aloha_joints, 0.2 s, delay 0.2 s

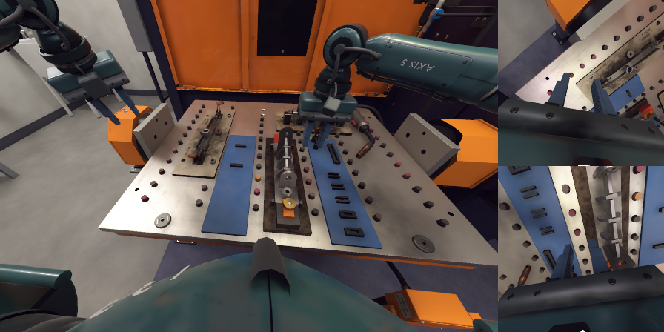R joints 104 33 -92 92 -77 95 -120, 481 -131 117, -1 1 -100, 1 100 1, 28. L joints 108 68 -82 105 -86 99 -101, 457 341 187, 27 0 -96, 63 -76 18, 38. Torso joints 253. Base. Head 5 45. Camera 110 7 384, 70 6 -71, 9 -100 0
[1.889, 1.183, -1.440, 1.839, -1.504, 1.730, -1.771, 0.34, 1.818, 0.568, -1.607, 1.598, -1.346, 1.661, -2.096, 0.25, 0.253, 0.000, 0.000, 0.000, 0.087, 0.785]

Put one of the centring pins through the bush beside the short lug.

[1.888, 1.184, -1.440, 1.839, -1.504, 1.730, -1.771, 0.34, 1.763, 0.495, -1.630, 1.221, -1.416, 1.661, -2.405, 0.25, 0.253, 0.000, 0.000, 0.000, 0.085, 0.784]
